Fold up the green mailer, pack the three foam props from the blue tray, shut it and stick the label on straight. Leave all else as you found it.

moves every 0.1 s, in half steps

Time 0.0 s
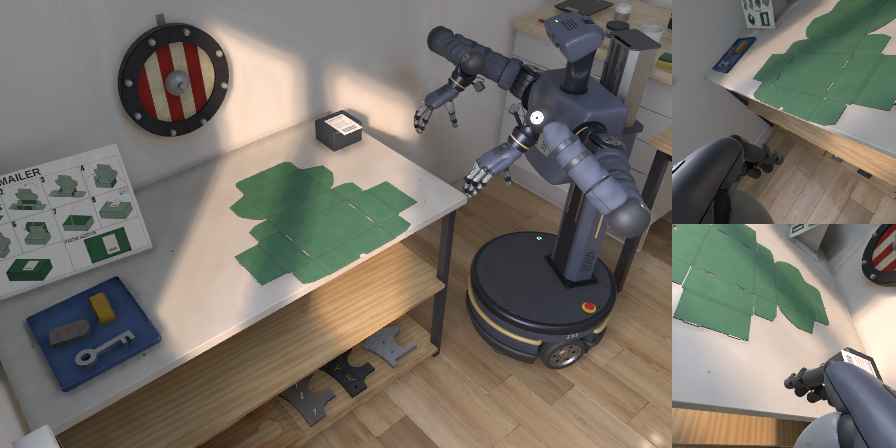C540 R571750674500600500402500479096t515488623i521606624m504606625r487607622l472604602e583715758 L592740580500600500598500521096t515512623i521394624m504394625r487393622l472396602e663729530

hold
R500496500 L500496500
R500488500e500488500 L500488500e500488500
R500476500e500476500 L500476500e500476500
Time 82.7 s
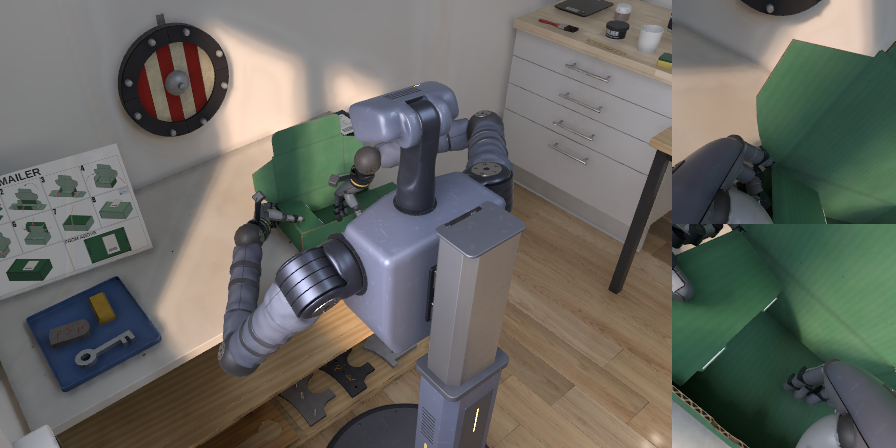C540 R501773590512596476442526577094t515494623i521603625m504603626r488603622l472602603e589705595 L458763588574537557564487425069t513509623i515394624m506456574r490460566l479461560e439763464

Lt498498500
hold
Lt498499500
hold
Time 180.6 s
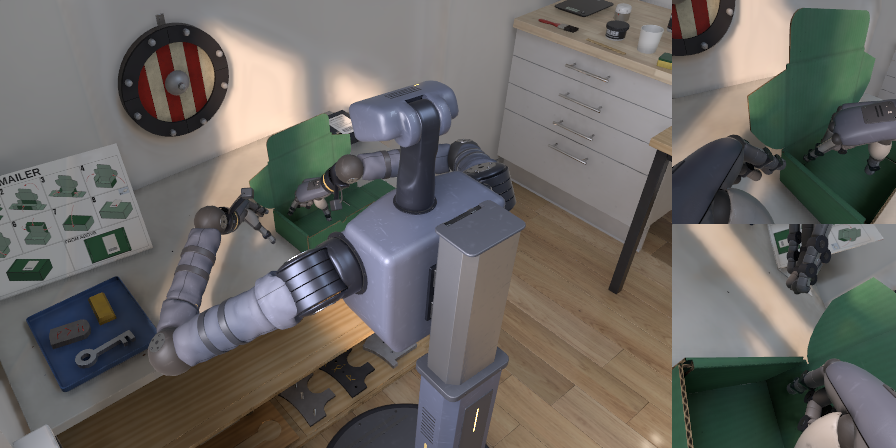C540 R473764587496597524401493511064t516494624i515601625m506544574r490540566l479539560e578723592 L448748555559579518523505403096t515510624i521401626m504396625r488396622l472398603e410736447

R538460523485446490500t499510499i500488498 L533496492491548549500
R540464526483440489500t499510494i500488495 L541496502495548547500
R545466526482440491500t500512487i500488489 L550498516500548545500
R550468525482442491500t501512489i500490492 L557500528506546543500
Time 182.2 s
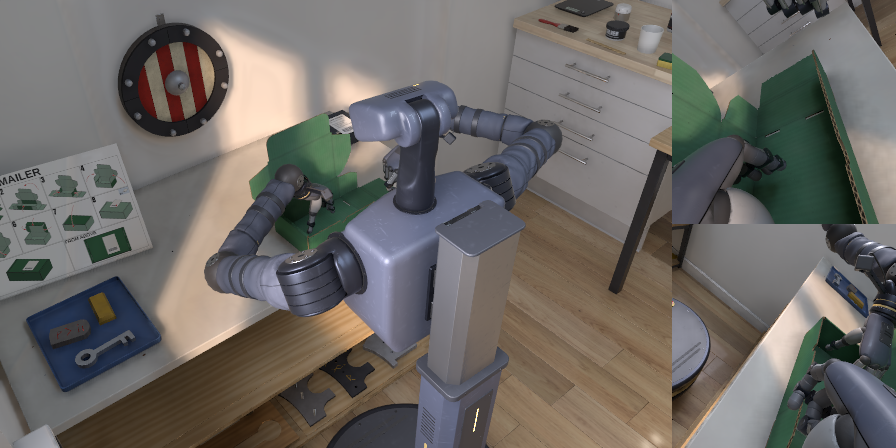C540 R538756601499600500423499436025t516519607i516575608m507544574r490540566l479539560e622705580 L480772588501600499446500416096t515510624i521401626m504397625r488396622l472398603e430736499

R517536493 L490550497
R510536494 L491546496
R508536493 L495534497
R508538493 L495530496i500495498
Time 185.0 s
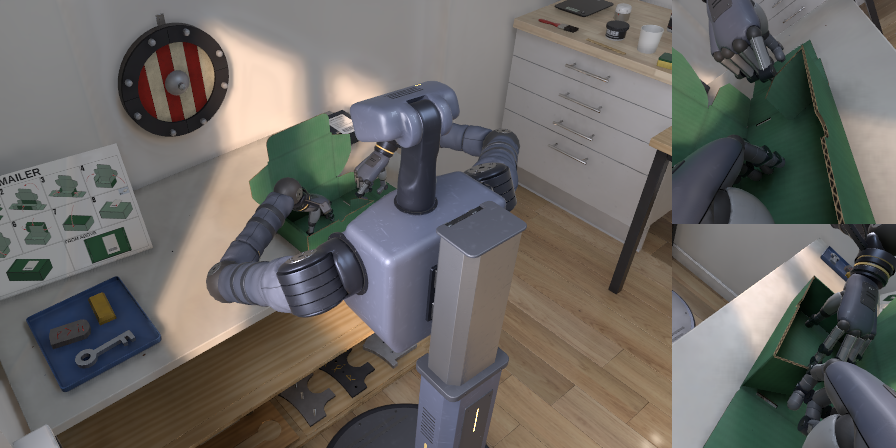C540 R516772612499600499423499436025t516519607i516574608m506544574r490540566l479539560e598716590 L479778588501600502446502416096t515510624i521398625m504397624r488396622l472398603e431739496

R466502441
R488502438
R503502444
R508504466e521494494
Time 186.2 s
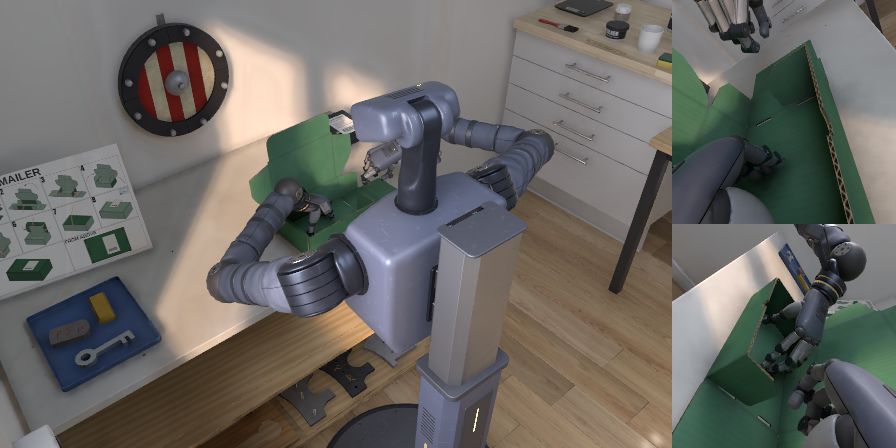C540 R521761620465591524417481448025t516519607i516575608m506544574r490540566l479539560e620712580 L479778588501600502446502416096t515510624i521398625m504397624r488396622l472398603e431739496

R534530595520520532500
R513540591514516518500e485526504
R497544588505512507500
R478538581502506501500
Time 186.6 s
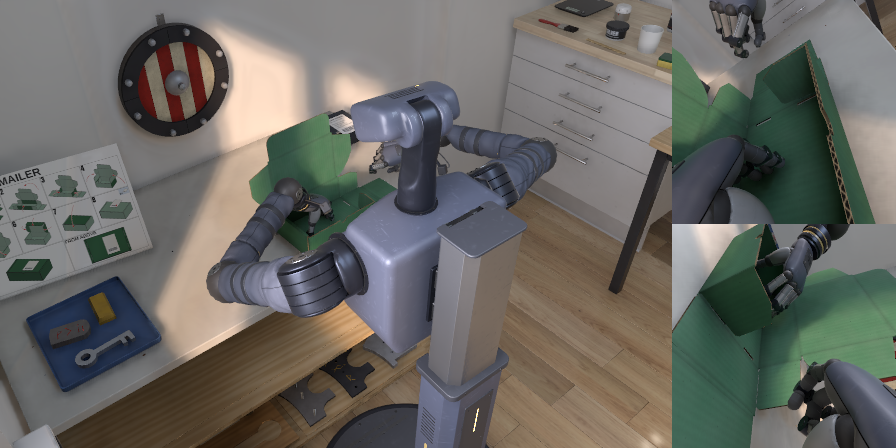C540 R524768640455581538414473456025t516519607i516575608m506544574r490540566l479539560e618718580 L479778588501600502446502416096t515510624i521398625m504396624r488396622l472398603e431739496

R468532571501504498500
R459522560
R455516547
R438512503e460508514
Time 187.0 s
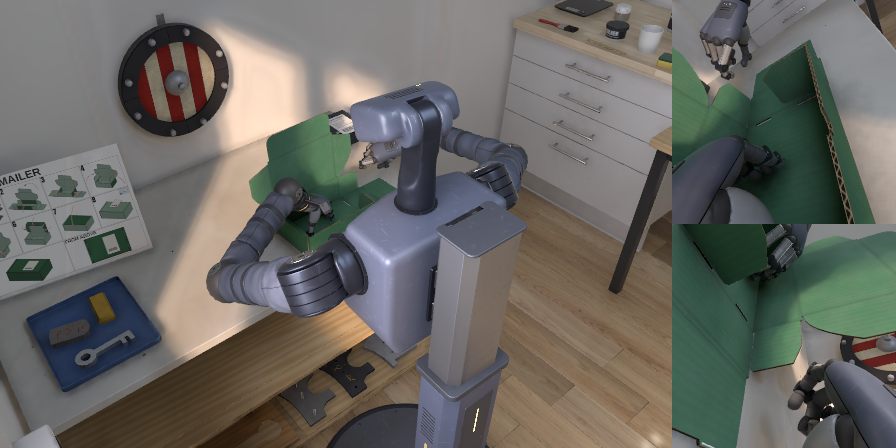C540 R517773653456581539414473458025t516519607i516575608m506544574r490540566l479539560e602725586 L479778588501600502446502416096t515510624i521398625m504396624r488396622l472398603e431739496

R424508459e488500505
R446504460
R480502486
hold
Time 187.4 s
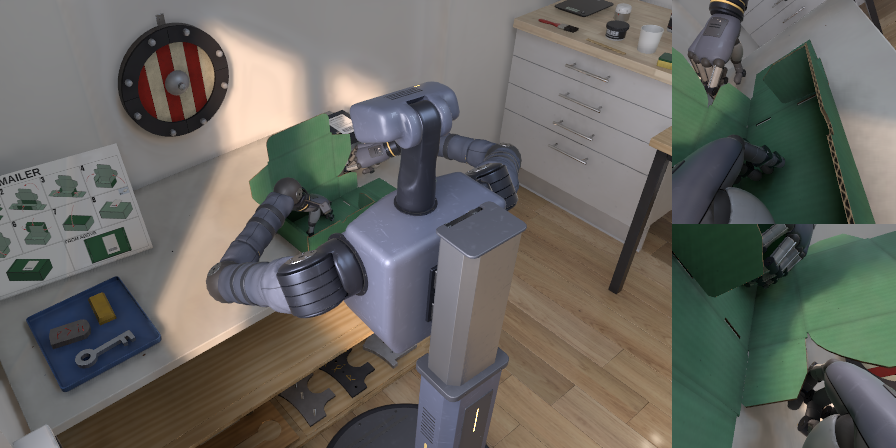C540 R506773647456581539413474458025t516519607i516575608m506544574r490540566l479539560e601725586 L479778588501600502446502416096t515510624i521398625m504396624r488396622l472398603e431739496

hold
hold
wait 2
R499506502
hold
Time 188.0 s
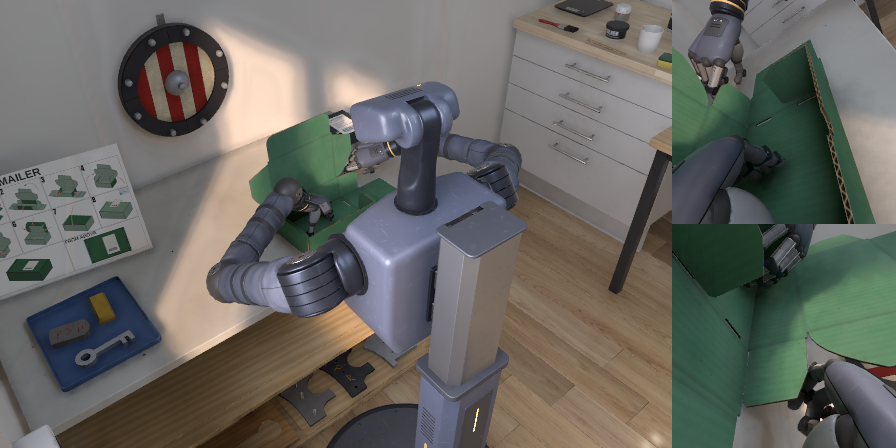C540 R506774646456581539413473458025t516519607i516575608m506544574r490540566l479539560e601725586 L479778588501600502446502416096t515510624i521398625m504396624r488396622l472398603e431739496

hold
R498502504
hold
R506504487500498500500
R526504452500494500500
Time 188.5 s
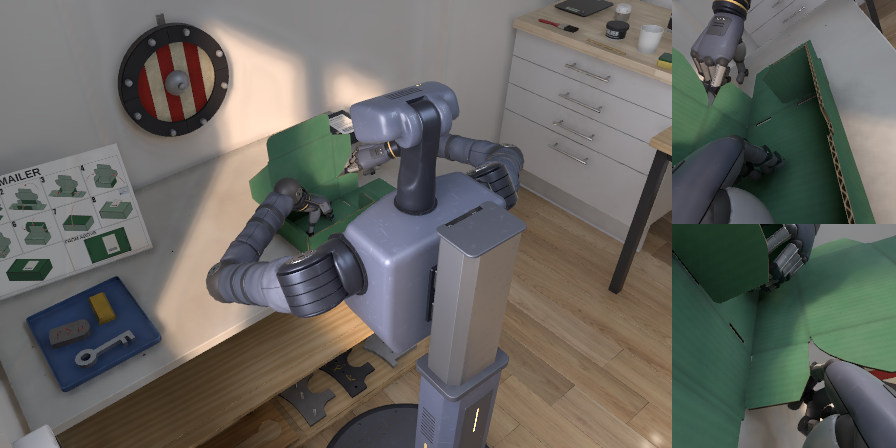C540 R507774644455581539414473457025t516519607i516575608m506544574r490540566l479539560e602725586 L479778588501600502446502416096t515510624i521398625m505397624r488396622l472398603e431739496

R532504426500492500500
R518506418498490499500
R494506421500488500500i500499500e534488485
R467506431506484505500e509498495
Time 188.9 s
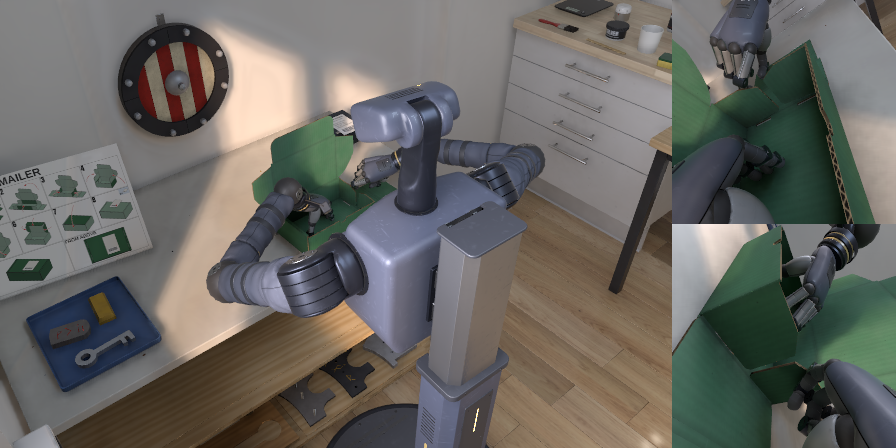C540 R509774626452580536418473450025t516519607i516574608m506544574r490540566l479539560e614722581 L479778588501600502446502416096t515510624i521398625m504396624r488396622l472398603e431739496

R446504447510482507500
R430504470512482508500
R424502492513486509500
R429502510511494510500i500501500
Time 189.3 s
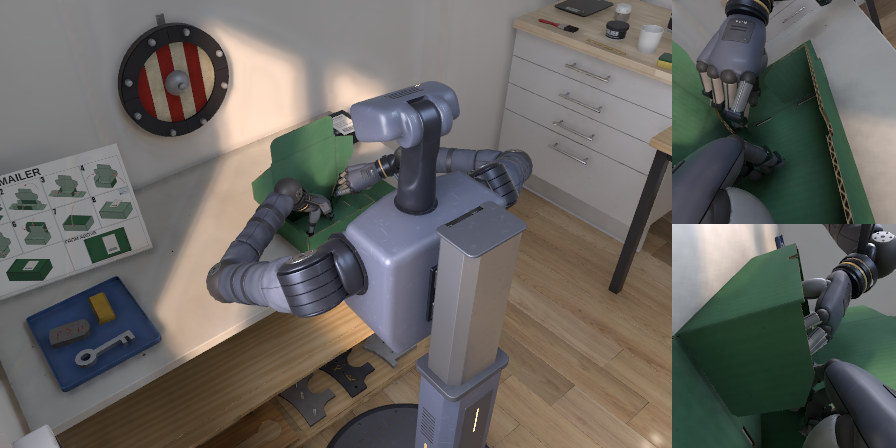C540 R494774620443573537426473438024t516519607i516573608m506544574r490540566l479539560e607727582 L479778588501600502446502416096t515510624i521398625m504396624r488396622l472398603e431739496

R446502518507500508500
R473504514
R500484504499500497500i500501500
R527448491491498491500i500501500
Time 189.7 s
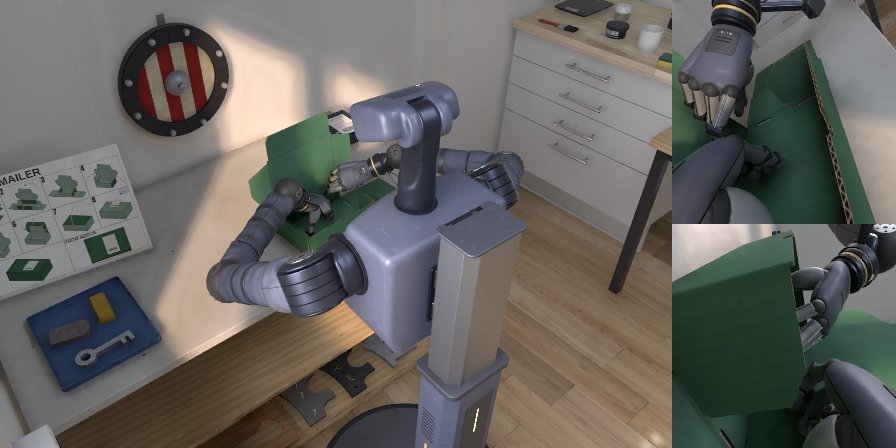C540 R491770621442572538426473438025t516519607i517574608m506544574r490540566l479539560e602729583 L479778588501600502446502416096t515510624i521398625m504397624r488396622l472398603e431739496

R554430495479494483500e539432512
R580444519468490473500
R599470544459486466500
R610496563454484462500
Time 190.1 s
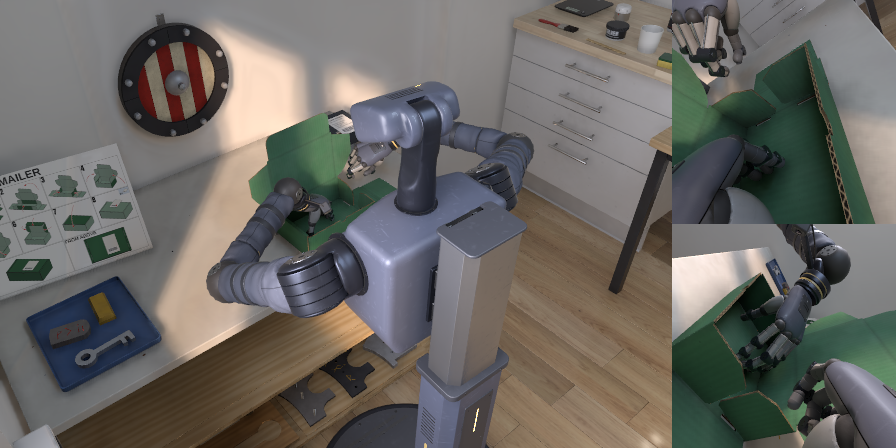C540 R510760625456589514426473438025t516519607i517575607m506544574r490540566l479539560e607717586 L479778588501600502446502416096t515510624i521398625m504396624r488396622l472398603e431739496

R607516568457484461500
R590536562465488463500e429488527
R568552549475492470500
R548558539484494479500
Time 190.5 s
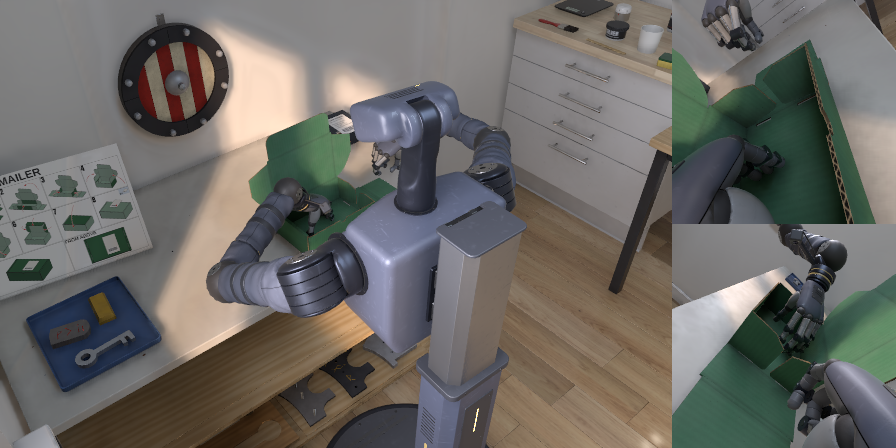C540 R529769636478597489425476438025t516519607i516575607m506544574r490540566l479539560e593715592 L479778588501600502446502416096t515510624i521398625m504396624r488396622l472398603e431739496

R532558527490494484500
R514552511
R503538504
R501520503
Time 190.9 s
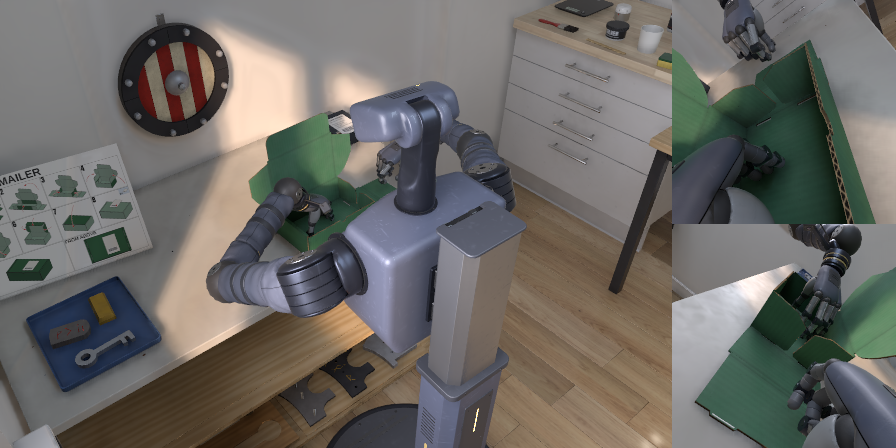C540 R533777638483598486425478438025t516519607i516575607m506544574r490540566l479539560e583718593 L479778588501600502446502416096t515510624i521398625m504396624r488396622l472398603e431739496

R498508504
hold
hold
R494522504
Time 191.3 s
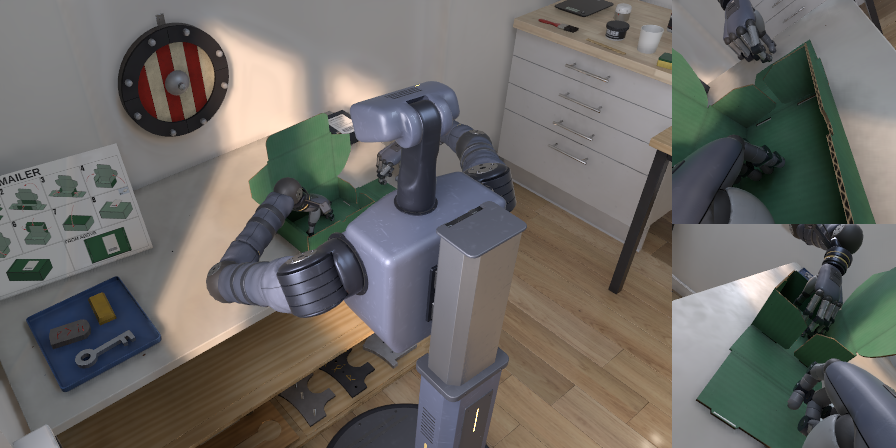C540 R532778638483598486425478437025t516519607i516575607m506544574r490540566l479539560e582718593 L479778588501600502446502416096t515510624i521398625m504396624r488396622l472398603e431739496

R490538502
R487530498498498499500
R486514493
R483514489
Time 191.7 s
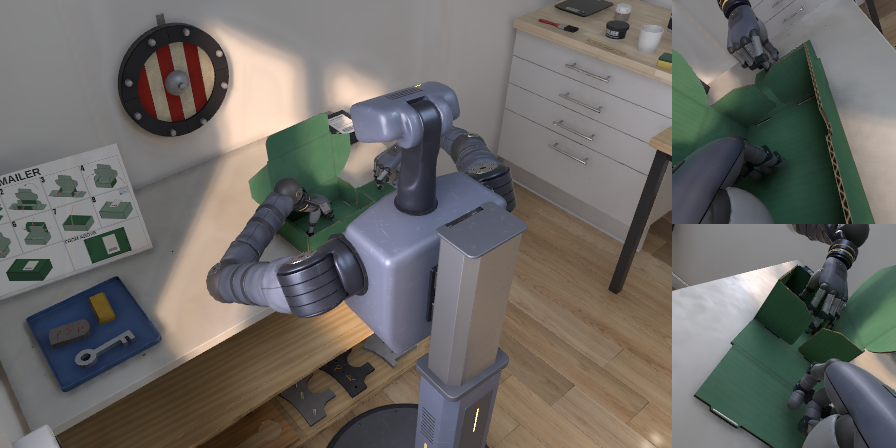C540 R530781637484598486425479437025t516520606i516575607m506544574r490540566l479539560e579720593 L479778588501600502446502416096t515510624i521398625m504396624r488396622l472398603e431739496

R485514490
R485512490
R484512488
R486508489
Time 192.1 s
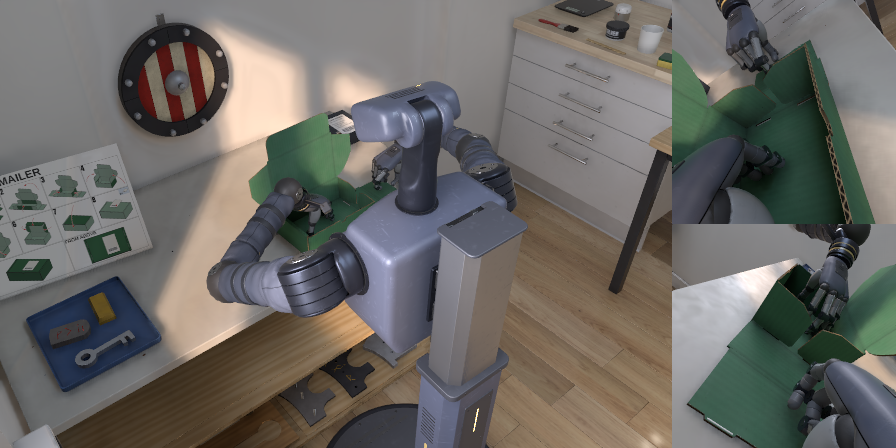C540 R529781636484598487425480437027t515517607i516575607m506544574r490540566l479539560e582720592 L479778588500600502446502416096t514511623i521398625m504397624r488396622l472398603e431739496

R487502491t501502500
R484490492
R481478489t502504499
R482466487t502506498e523482502
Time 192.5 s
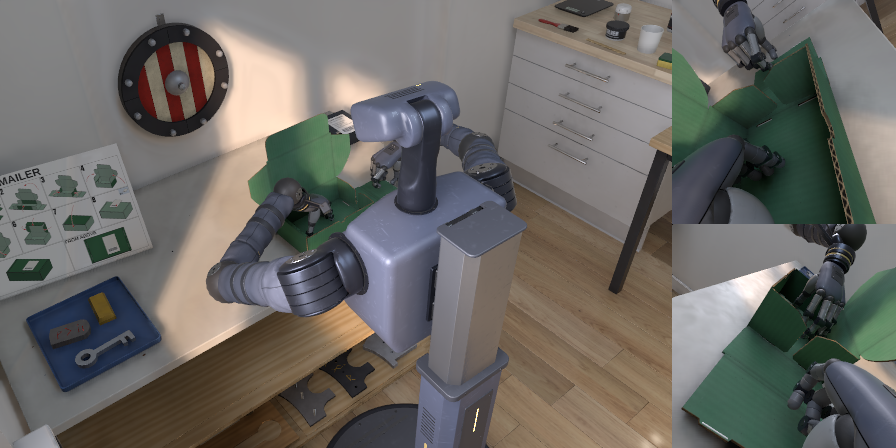C540 R528778635484598486425479437030t517514609i516575607m506544574r490540566l479539560e584720592 L479778588501600503446503416096t514512623i521398626m504399624r488396622l472398603e431740496

R478458485t502507497
R473460482t502508496
R475468483t502509496
R495482497t501508497
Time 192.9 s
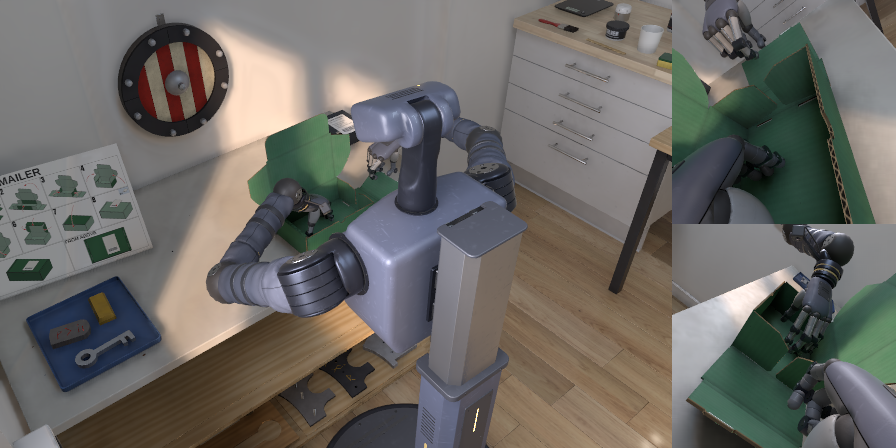C540 R525768633484598486425479437024t518520605i516575607m506544574r490540566l479539560e588716593 L479778588501600503446503416096t514512623i521398625m504399624r488396622l472398603e431740496

R518500518
R532530531t499500501
R532556531t498497502
R515566519500500500500t498496502
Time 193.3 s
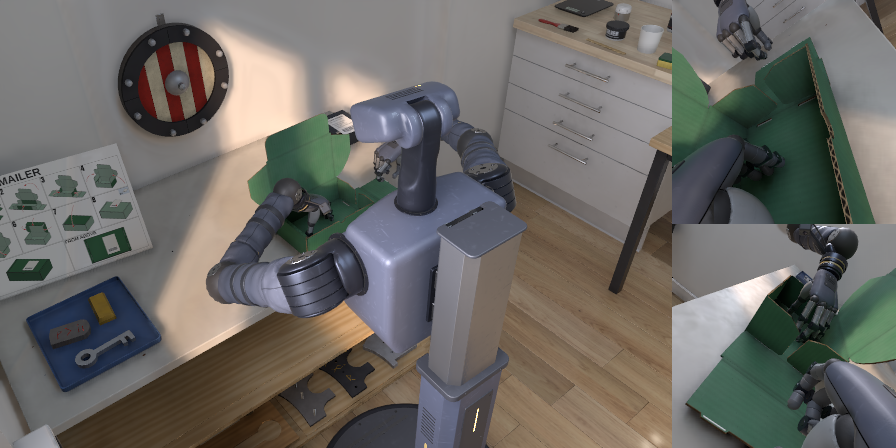C540 R531776638483598486425478437023t517522606i516575607m506544574r490540566l479539560e583717593 L479778588501600503447503416096t514512623i521398625m504398624r488396622l472398603e431740496

R500558504
R480534486 L499528497
R463510475503500499500 L499528497
R455498474514502503500e559496493
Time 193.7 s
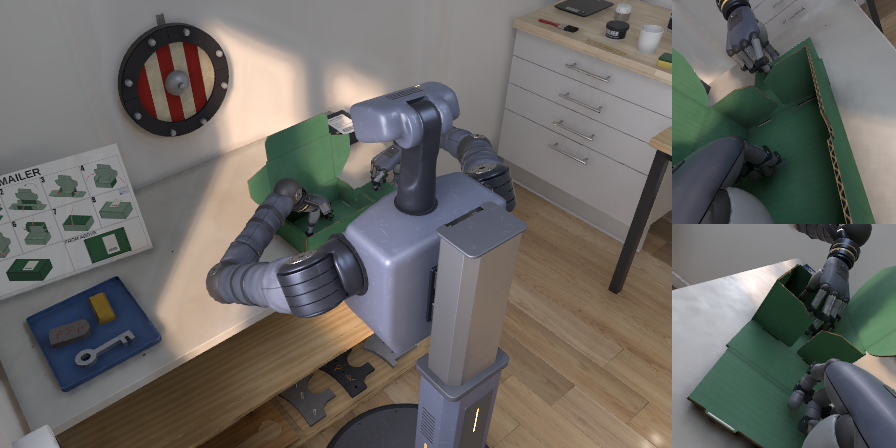C540 R527781635484598489425481437028t516517607i516575607m506544574r490540566l479539560e583721592 L479778588500600503446503416096t514513623i521398625m504400624r488396622l472398603e431740496

R445490475528504507500
R438482472542502501500 Li500499500
R437476469554500491500t499506498 L498528495
R442472465557496479500t499507497
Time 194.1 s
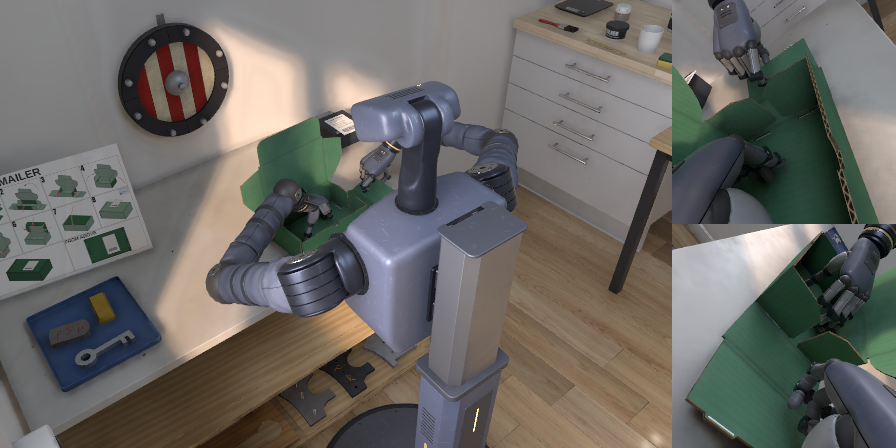C540 R519776632489596524424507436030t517514608i516575607m506544574r490540566l479539560e598716590 L478778588500600503447503415096t514514622i521398626m503406624r488396622l472398603e430740495

R450470465554494471500t499508497
R454466462544496470500t499509496
R457460461529498472500
R462456464510500485500t500508497 L503528499
